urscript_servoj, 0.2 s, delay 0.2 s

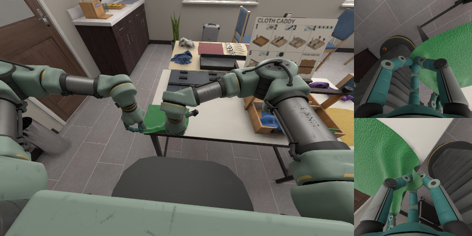R joints 92 7 -103 114 -133 97 81, 401 38 35, 18 0 -98, -98 1 -18, 0, tips 0 -8 148, 6 5 148, -6 5 148. L joints 98 48 -111 125 -120 90 49, 396 217 41, -2 0 -100, 100 -1 -2, 1, tips 0 10 144, 5 -6 142, -8 1 142. Torso joints 353. Base. Head 5 52. Camera 101 8 530, 61 5 -79, 9 -100 0
servoj([1.6047, 0.1174, -1.8033, 1.9910, -2.3264, 1.6871, 1.4131]) # right
rq_move(255) # right
set_thumb([0.000, -0.008, 0.148]) # right
set_index([0.006, 0.005, 0.148]) # right
set_middle([-0.006, 0.005, 0.148]) # right
servoj([1.7090, 0.8355, -1.9291, 2.1813, -2.0878, 1.5670, 0.8578]) # left
rq_move(253) # left
set_thumb([0.000, 0.010, 0.144]) # left
set_index([0.005, -0.006, 0.142]) # left
set_middle([-0.008, 0.001, 0.142]) # left
set_torso([0.353])
set_base([0.000, 0.000, 0.0000])
set_head([0.0860, 0.9079])

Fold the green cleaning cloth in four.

servoj([1.6317, 0.1434, -1.7612, 1.9105, -2.2144, 1.6856, 1.2930]) # right
rq_move(198) # right
set_thumb([0.000, 0.018, 0.131]) # right
set_index([-0.023, -0.013, 0.124]) # right
set_middle([0.024, -0.013, 0.123]) # right
servoj([1.7613, 0.8126, -1.9067, 2.0877, -1.9923, 1.6115, 0.7418]) # left
rq_move(247) # left
set_thumb([0.000, -0.005, 0.135]) # left
set_index([-0.011, 0.007, 0.129]) # left
set_middle([0.012, 0.007, 0.130]) # left
